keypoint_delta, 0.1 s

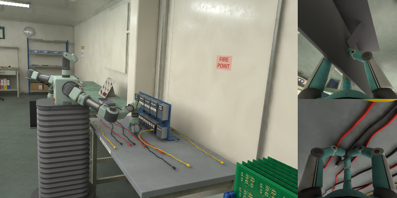R -85 651 1946, 0 100 3, -91 1 -41, 13, tips 0 -15 132, 12 8 132, -12 7 132. L -1014 599 2602, -12 97 23, 42 25 -87, 0, tips 0 7 146, 5 -6 146, -4 -6 145. Base. Camera 650, 1 18 98, 100 -6 0

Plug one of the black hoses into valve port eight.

R499505499493500497505500503t500502500i498498501m504498500 L501496499523515451475486551t500463468i460527451m538526454 B500500500
